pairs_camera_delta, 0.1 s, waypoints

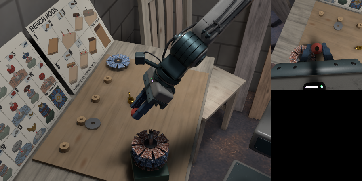R 3 54 822, -55 67 50, -11 -65 75, 30. Base. Camera 767, 1 -76 -65

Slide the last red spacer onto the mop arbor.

position x=+32 y=+25 z=-41 rotation rx=+0.4 ry=+0.8 rz=-0.2 grip=-10 | base forward=-1 left=+0 turn_left=+0.0
